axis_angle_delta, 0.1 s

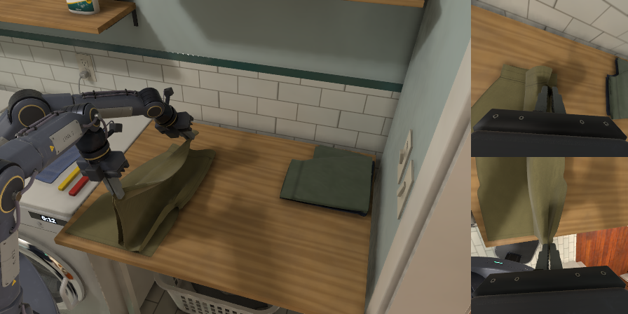R 416 -49 203, 11 -18 -98, 50 -84 21, 3. L 757 114 124, 56 3 -83, 49 -82 31, 8. Base. Camera 157 -798 927, 51 58 -64, 75 -67 -1

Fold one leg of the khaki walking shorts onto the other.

right position: 1.1 -1.9 1.9; rotation: 0.90 0.44 0.00 1.1; gripper: 0.6
left position: 0.7 -1.2 1.3; rotation: 0.93 0.33 0.18 2.8; gripper: 0.7
base: 0.0 0.0 0.0
